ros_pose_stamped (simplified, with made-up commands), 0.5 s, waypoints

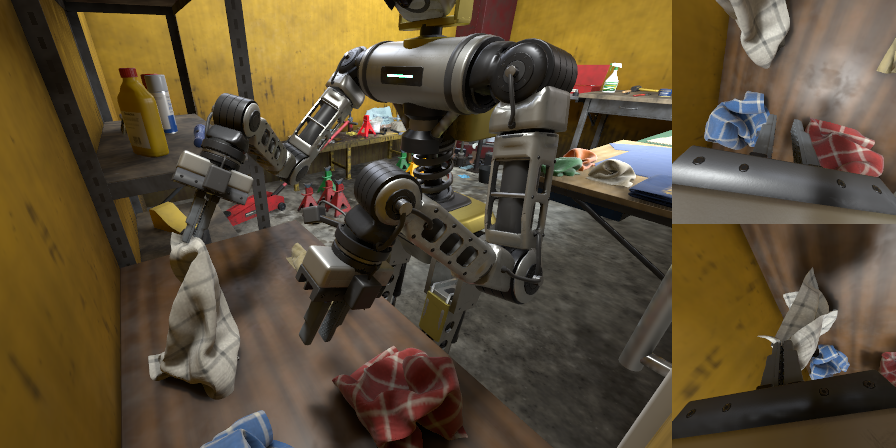R 545 20 1023, 55 26 -79, -83 16 -53, 3. L 440 234 945, 41 -12 -90, -91 -5 -41, 22. Base. Camera 577 517 1269, -46 -76 -46, -85 52 -2
right_pose: {position: {x: 0.5455, y: 0.0196, z: 1.0228}, orientation: {x: -0.641, y: 0.697, z: -0.096, w: 0.307}}
right_gripper: {position: 0.0030}
left_pose: {position: {x: 0.4400, y: 0.2343, z: 0.9448}, orientation: {x: -0.699, y: 0.680, z: -0.194, w: 0.101}}
left_gripper: {position: 0.0220}
base: {forward: 0.0000, left: 0.0000, turn_left: 0.000}

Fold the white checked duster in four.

right_pose: {position: {x: 0.5432, y: 0.0197, z: 1.0244}, orientation: {x: -0.641, y: 0.697, z: -0.097, w: 0.308}}
right_gripper: {position: 0.0000}
left_pose: {position: {x: 0.4380, y: 0.2343, z: 0.9460}, orientation: {x: -0.699, y: 0.680, z: -0.195, w: 0.102}}
base: {forward: -0.0949, left: 0.0000, turn_left: 0.000}
